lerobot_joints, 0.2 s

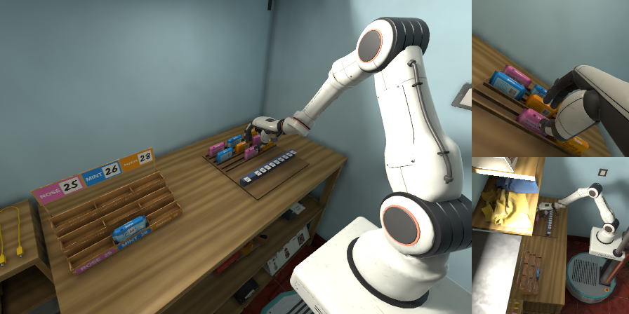R joints 23 37 109 -43 -37 42, 745 -148 921, 37 5 -93, 92 11 37, 34, tips 21 39 177, 34 95 178, 9 94 178, -14 57 94, -31 55 85. Torso joints 578. Base. Camera 56 459 1493, 65 -48 -59, -57 -82 4
{"j1.pos": 22.6, "j2.pos": 36.6, "j3.pos": 108.8, "j4.pos": -43.3, "j5.pos": -37.1, "j6.pos": 41.5, "grip.pos": 25, "thumb_x.pos": 20.9, "thumb_y.pos": 38.9, "thumb_z.pos": 176.6, "index_x.pos": 33.9, "index_y.pos": 94.8, "index_z.pos": 178.4, "middle_x.pos": 9.1, "middle_y.pos": 94.3, "middle_z.pos": 177.9, "ring_x.pos": -14.1, "ring_y.pos": 57.3, "ring_z.pos": 94.1, "little_x.pos": -30.7, "little_y.pos": 55.2, "little_z.pos": 84.7, "t1.pos": 578.3, "forward.pos": 0.0, "left.pos": 0.0, "turn_left.pos": 0.0}

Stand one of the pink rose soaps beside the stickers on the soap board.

{"j1.pos": 23.2, "j2.pos": 37.0, "j3.pos": 108.1, "j4.pos": -44.0, "j5.pos": -37.4, "j6.pos": 41.9, "grip.pos": 25, "thumb_x.pos": 21.0, "thumb_y.pos": 38.8, "thumb_z.pos": 176.6, "index_x.pos": 33.8, "index_y.pos": 94.8, "index_z.pos": 178.4, "middle_x.pos": 9.1, "middle_y.pos": 94.7, "middle_z.pos": 177.9, "ring_x.pos": -14.2, "ring_y.pos": 57.4, "ring_z.pos": 94.0, "little_x.pos": -30.3, "little_y.pos": 55.1, "little_z.pos": 84.8, "t1.pos": 578.4, "forward.pos": 0.0, "left.pos": 0.2, "turn_left.pos": 0.0}
